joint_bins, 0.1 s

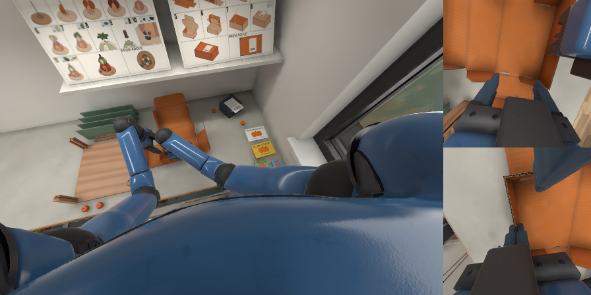R joints -43 29 67 0 -96 -49, 463 148 64, 0 0 -100, 100 5 0, 6. L joints 10 18 90 16 -109 -93, 541 240 104, 3 -26 -97, -100 -4 -2, 74. Torso joints 724. Base. Camera 91 -14 830, 44 -11 -89, -23 -97 0

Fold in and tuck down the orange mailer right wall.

129 126 131 127 128 128 0 126 130 128 127 129 129 231 128 128 128 128
